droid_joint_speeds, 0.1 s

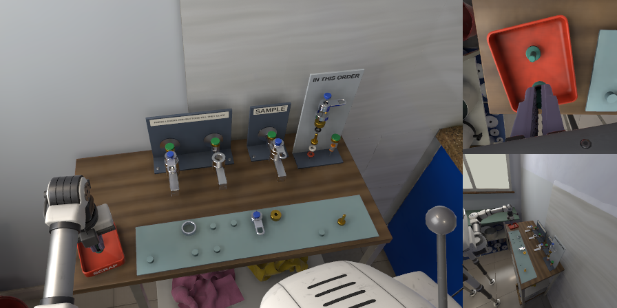R joints -90 103 75 101 74 101 162, 621 297 67, 1 -1 -100, 8 -100 1, 6. Torso joints 622. Base. Camera 115 164 924, 60 -24 -76, -34 -94 3

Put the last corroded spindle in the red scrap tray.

[-0.03, -0.12, 0.12, 0.11, 0.13, -0.10, -0.02, 1.00, 0.000, 0.000, 0.000, 0.00]
